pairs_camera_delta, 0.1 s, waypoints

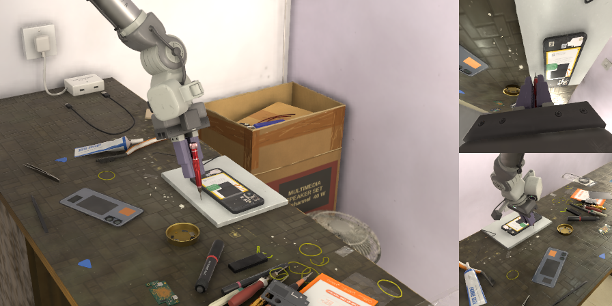R -69 33 1282, 24 96 10, 80 -26 54, 11. Camera 667, 1 -89 -45

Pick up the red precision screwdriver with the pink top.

position x=+0 y=+1 z=+0 rotation rx=-0.3 ry=+0.1 rz=-0.4 grip=-10
